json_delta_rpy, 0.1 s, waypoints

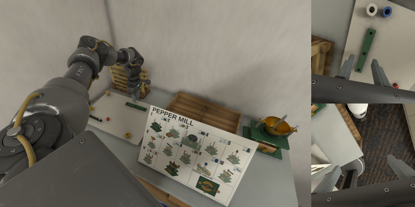R 516 -367 1165, 0 0 -100, 0 -100 0, 110. L 531 601 913, -1 0 -100, -93 -37 1, 41. Base. Head 42 44. Camera 111 55 1519, 53 48 -70, 67 -74 0

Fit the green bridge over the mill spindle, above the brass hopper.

{"right": {"position": {"x": 1.0, "y": 0.2, "z": 0.4}}, "left": {"position": {"x": -5.6, "y": 4.4, "z": -35.0}, "rotation": {"roll": 0.2, "pitch": -0.1, "yaw": -4.1}}, "head": {"pan": -0.5, "tilt": 0.0}}
